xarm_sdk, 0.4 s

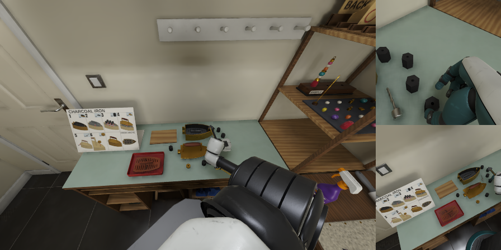R 281 -543 62, 39 -18 -90, -42 -91 0, 23, tips 15 20 124, 15 72 125, 6 43 74, -10 40 66, -22 39 60. Base. Camera 50 -59 762, 53 -46 -72, -66 -75 0
arm.set_servo_cartesian([280.7, -542.6, 62.4, 179.9, -25.3, -25.0])
arm.set_gripper_position(199)
arm.move_thumb(15.3, 20.3, 124.3)
arm.move_index(15.5, 72.2, 125.5)
arm.move_middle(6.1, 43.5, 74.3)
arm.move_ring(-9.9, 40.2, 66.2)
arm.move_little(-21.6, 39.3, 59.8)
base.move(0.0, 0.0, 0.0)

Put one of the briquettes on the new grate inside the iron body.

arm.set_servo_cartesian([281.3, -542.1, 40.8, 180.1, -24.9, -25.1])
arm.set_gripper_position(192)
arm.move_thumb(15.3, 21.3, 124.3)
arm.move_index(15.4, 72.3, 125.4)
arm.move_middle(6.1, 43.7, 74.9)
arm.move_ring(-9.2, 40.3, 66.2)
arm.move_little(-21.8, 39.2, 59.3)
